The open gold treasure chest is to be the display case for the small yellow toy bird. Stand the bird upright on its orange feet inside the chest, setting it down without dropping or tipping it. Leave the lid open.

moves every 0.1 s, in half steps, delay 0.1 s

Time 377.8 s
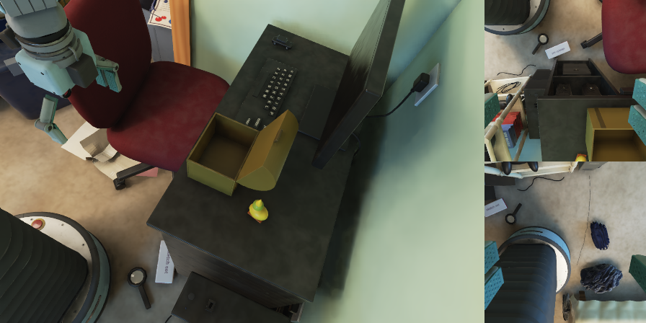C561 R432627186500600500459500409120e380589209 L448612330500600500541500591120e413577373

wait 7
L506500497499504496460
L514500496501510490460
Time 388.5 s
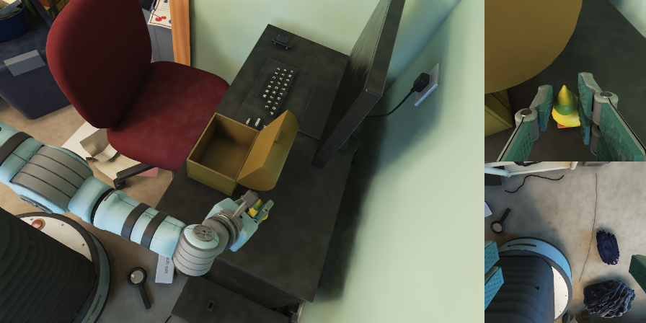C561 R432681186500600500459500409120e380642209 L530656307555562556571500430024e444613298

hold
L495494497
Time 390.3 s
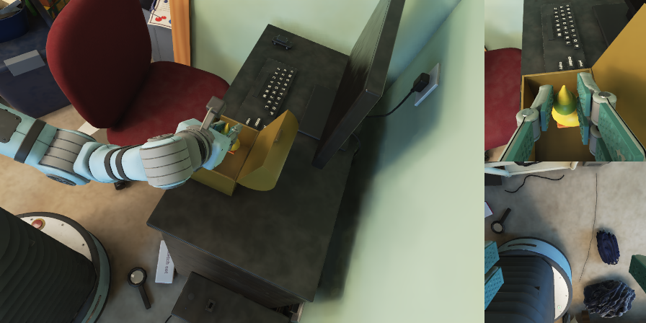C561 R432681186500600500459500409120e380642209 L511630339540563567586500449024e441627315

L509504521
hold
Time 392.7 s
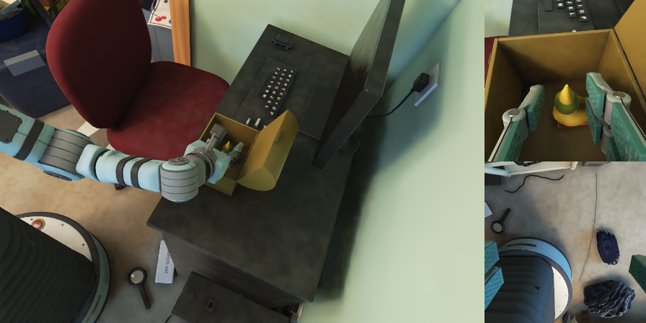C561 R432681186500600500459500409120e380642209 L513656342540562568586500449042e434636321

L500492498
L497480492
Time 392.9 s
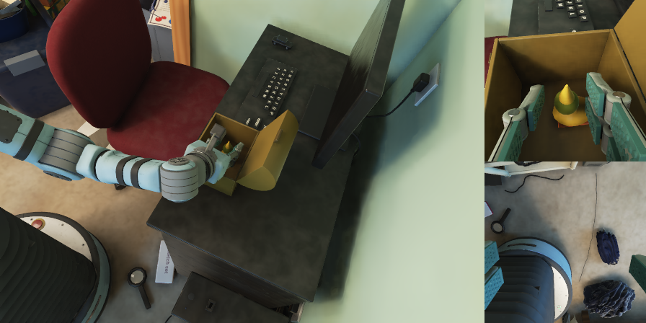C561 R432681186500600500459500409120e380642209 L513656342540562568586500449042e434636321

L492462485
L485444478
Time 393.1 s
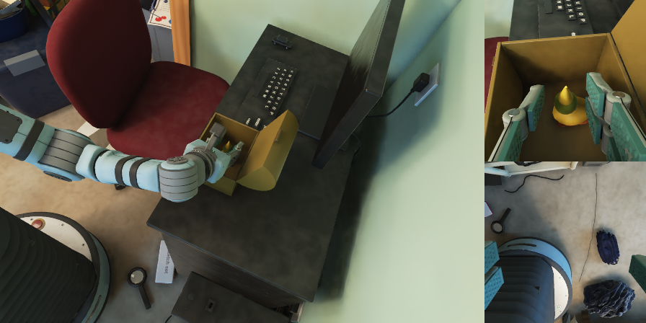C561 R432681186500600500459500409120e380642209 L512653341540562567586500449042e435636321

L482430470
L479420467
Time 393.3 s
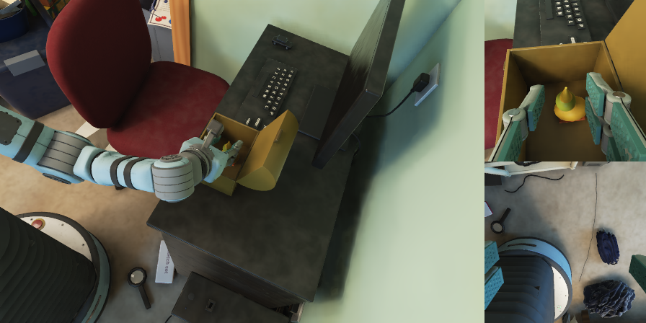C561 R432681186500600500459500409120e380642209 L511647339540562567586500449042e435635319

L481418466
L481422468
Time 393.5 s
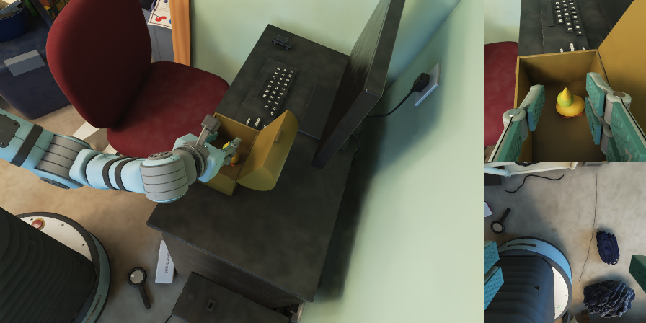C561 R432681186500600500459500409120e380642209 L508638335541562567586499448042e436633316

L484434474
L487452482
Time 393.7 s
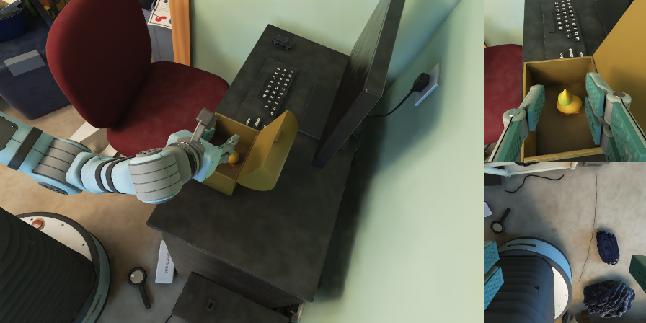C561 R432681186500600500459500409120e380642209 L506630332541562567586499448042e438631312

L492470489
hold
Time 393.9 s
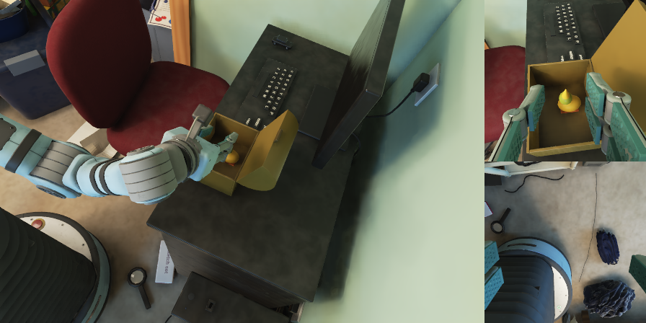C561 R432681186500600500459500409120e380642209 L505626330540562567586500449042e439628310

hold
hold
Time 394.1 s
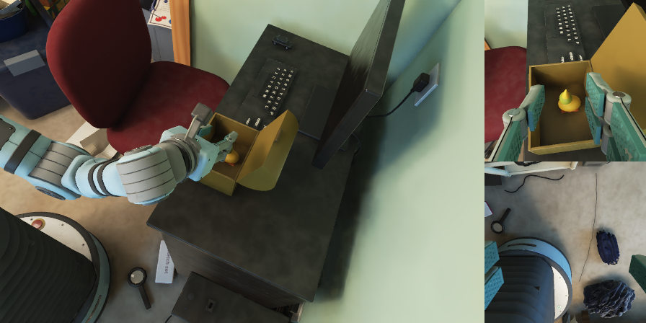C561 R432681186500600500459500409120e380642209 L505625330540562567586500449042e439628309

hold
hold
